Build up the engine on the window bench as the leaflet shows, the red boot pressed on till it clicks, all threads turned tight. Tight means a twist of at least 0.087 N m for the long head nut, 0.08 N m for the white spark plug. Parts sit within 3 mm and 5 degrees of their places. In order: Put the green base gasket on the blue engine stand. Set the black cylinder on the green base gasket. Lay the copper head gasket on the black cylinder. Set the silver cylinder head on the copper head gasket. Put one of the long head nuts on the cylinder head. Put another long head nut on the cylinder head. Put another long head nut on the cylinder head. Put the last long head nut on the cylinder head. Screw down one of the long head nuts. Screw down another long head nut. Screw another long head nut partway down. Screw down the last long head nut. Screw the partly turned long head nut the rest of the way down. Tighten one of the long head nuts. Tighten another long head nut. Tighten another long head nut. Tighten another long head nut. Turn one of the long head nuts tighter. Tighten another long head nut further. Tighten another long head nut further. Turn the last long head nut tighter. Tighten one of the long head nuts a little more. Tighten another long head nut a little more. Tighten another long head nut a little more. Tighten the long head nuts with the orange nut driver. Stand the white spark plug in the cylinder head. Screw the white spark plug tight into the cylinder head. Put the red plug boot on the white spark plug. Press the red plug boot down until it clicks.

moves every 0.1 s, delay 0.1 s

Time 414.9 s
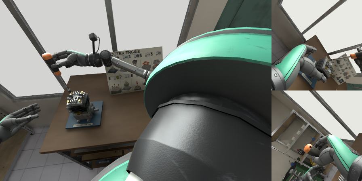C547 R411570351428503431431499572026t515524624i524565625m506565625r490543556l478542551e539582333 L387608318574512566565465433096t515512623i521394624m504394625r487393622l472396602e422591205 E446548

R503498498500505500500
R506498497500510500500
R505499497
R502500498500502501500
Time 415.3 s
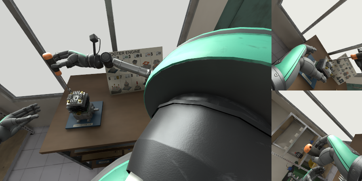C547 R413570350422504437437499578026t515524624i524565625m506565625r490543556l478542551e544580334 L387608318574512566565465433096t515512623i521394624m504394625r487393622l472396602e422591205 E446548

R500503500
R499505501
hold
hold
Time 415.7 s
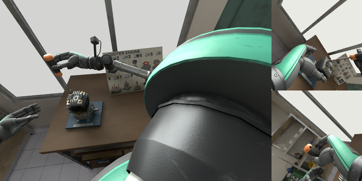C547 R412571350422503438438499578026t515524624i524565625m506565625r490543556l478542551e544581333 L387608318574512566565465433096t515512623i521394624m504394625r487393622l472396602e422591205 E446548

hold
hold
hold
R499500500500503499500
